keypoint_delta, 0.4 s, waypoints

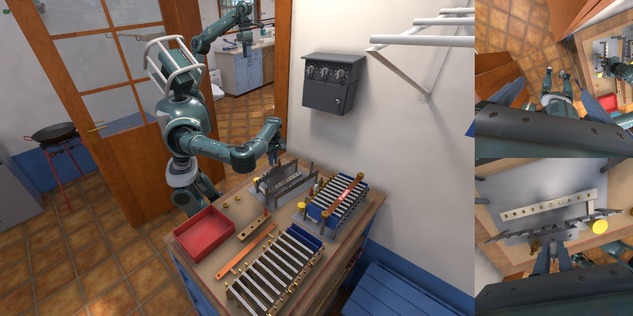R 119 664 899, -1 100 -1, -82 -1 -57, 15. L 30 235 1234, 0 100 0, 14 0 -99, 110. Base. Camera 1683, -5 57 82, 100 9 0

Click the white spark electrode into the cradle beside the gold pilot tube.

R500507501489500493513500510 L500500499 B500500500
